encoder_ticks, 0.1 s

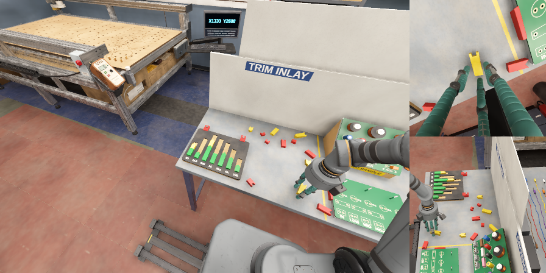R joints 70 -79 18 129 -11 38 169, 388 -109 17, 0 -1 -100, 19 -98 1, 40. Torso joints 704. Base. Camera 12 196 680, 60 23 -77, 35 -94 0
2846,1152,2254,3517,1924,2483,3970,40,704,0,0,2048

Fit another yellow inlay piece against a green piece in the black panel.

2847,1151,2255,3518,1925,2481,3970,24,704,0,0,2048
